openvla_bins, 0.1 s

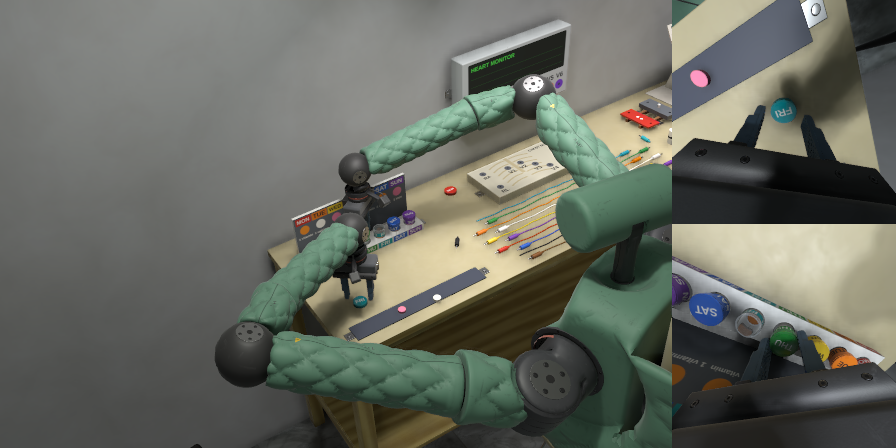R 76 21 1973, 13 79 60, -40 59 -70, 37. L 59 180 1812, 12 79 60, -97 -3 24, 51. Base. Camera 1279, -12 -79 -61

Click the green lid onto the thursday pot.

128 127 127 128 128 128 61 128 128 128 128 128 128 118 128 128 128
